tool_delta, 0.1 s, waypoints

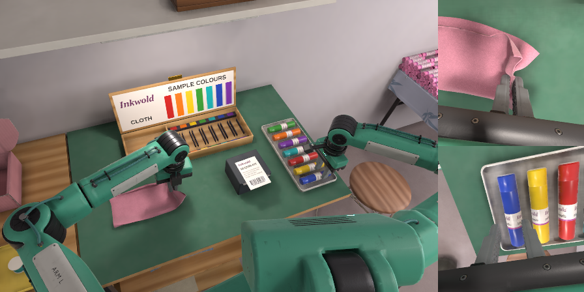R 390 856 586, 1 100 -1, -36 1 93, 30. L -115 865 514, -7 100 -2, 93 8 35, 6. Camera 913, 3 78 62, 100 -4 0

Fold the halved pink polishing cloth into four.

R500499500500500500500 L500492480500500500499
